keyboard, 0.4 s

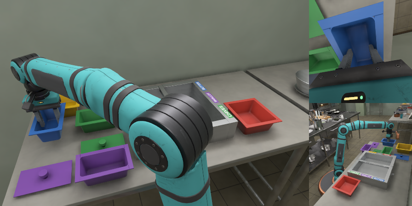R -407 498 601, 0 100 0, -96 0 -27, 49. Camera 585, -1 57 82, 100 1 0

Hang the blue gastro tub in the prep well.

> d36 r63 w16 e6 z11
